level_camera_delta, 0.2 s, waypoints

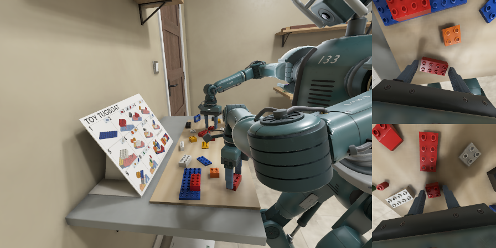R 119 366 1003, 0 100 0, -86 0 51, 44. L 128 366 509, -1 100 -1, 53 1 85, 75. Base. Camera 401, -2 32 95, 100 7 0

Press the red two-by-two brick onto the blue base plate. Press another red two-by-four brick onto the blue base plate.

R500506500500500500476 L500507500500500500476
